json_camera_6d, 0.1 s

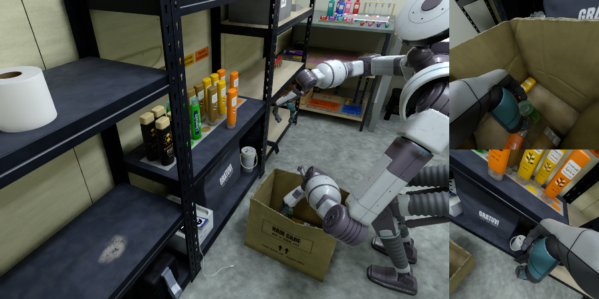R 336 -168 1623, 13 86 49, -87 -13 47, 42, tips 21 27 153, 30 89 155, 6 89 154. L 346 318 1562, 1 66 75, 81 -45 38, 44, tips 21 -26 153, 30 -91 155, 6 -90 154. Base. Camera 1339, 0 -83 -55
{"right": {"position": [0.336, -0.168, 1.623], "rotation": [-0.470, 0.491, -0.734, -0.873, -0.131, 0.471], "gripper": 0.042, "thumb": [0.021, 0.027, 0.153], "index": [0.030, 0.089, 0.155], "middle": [0.006, 0.089, 0.154]}, "left": {"position": [0.346, 0.318, 1.562], "rotation": [-0.591, -0.601, 0.538, 0.807, -0.452, 0.380], "gripper": 0.044, "thumb": [0.021, -0.026, 0.153], "index": [0.030, -0.091, 0.155], "middle": [0.006, -0.090, 0.154]}, "base": [0.000, 0.000, 0.000]}

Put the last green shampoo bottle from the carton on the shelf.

{"right": {"position": [0.336, -0.168, 1.623], "rotation": [-0.468, 0.491, -0.734, -0.873, -0.131, 0.469], "gripper": 0.042, "thumb": [0.022, 0.026, 0.153], "index": [0.030, 0.089, 0.155], "middle": [0.006, 0.089, 0.154]}, "left": {"position": [0.346, 0.325, 1.565], "rotation": [-0.590, -0.602, 0.538, 0.807, -0.452, 0.380], "gripper": 0.031, "thumb": [0.021, -0.034, 0.153], "index": [0.030, -0.083, 0.155], "middle": [0.006, -0.082, 0.154]}, "base": [0.000, 0.000, 0.000]}
